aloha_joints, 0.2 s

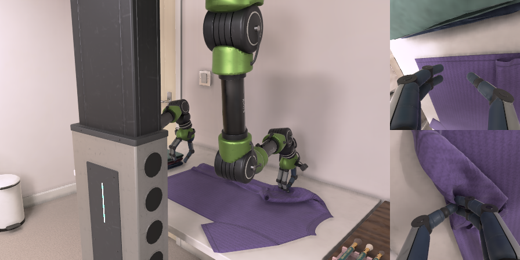R joints 0 1 96 -13 -59 -160, 542 -237 39, 0 0 -100, -96 29 0, 0, tips 0 -3 141, 12 7 144, -12 7 144. L joints 7 2 104 14 -90 154, 456 248 86, -33 5 -94, 86 -39 -32, 44, tips 0 31 146, 12 -29 147, -12 -30 147. Torso joints 671. Base. Camera -679 -652 590, 79 57 -25, 59 -81 1
[0.114, 0.034, 1.823, 0.252, -1.571, 2.680, 0.35, 0.000, 0.031, 0.146, 0.012, -0.029, 0.147, -0.012, -0.030, 0.147, -0.008, 0.025, 1.667, -0.221, -1.022, -2.792, 0.00, 0.000, -0.003, 0.141, 0.012, 0.007, 0.144, -0.012, 0.007, 0.144, 0.671, 0.000, 0.000, 0.000]

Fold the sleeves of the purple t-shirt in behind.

[0.114, 0.034, 1.823, 0.252, -1.571, 2.680, 0.35, 0.000, 0.031, 0.146, 0.012, -0.029, 0.147, -0.012, -0.029, 0.147, -0.003, 0.008, 1.718, -0.210, -1.056, -2.811, 0.00, 0.000, 0.012, 0.131, 0.012, -0.007, 0.137, -0.012, -0.008, 0.137, 0.671, 0.000, 0.000, 0.000]
